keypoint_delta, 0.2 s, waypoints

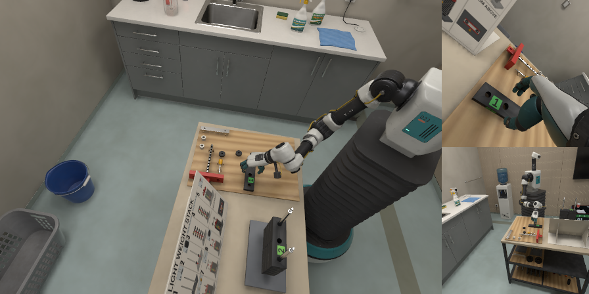R 223 980 589, 1 100 9, -99 0 15, 59, tips 15 10 124, 23 84 125, 7 83 125, -10 40 66, -21 39 60. Base. Camera 1048, 6 80 60, 100 -7 0

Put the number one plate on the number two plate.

R498501498505499500496499501t500500500i501500499r500500500l500501500 B500500500
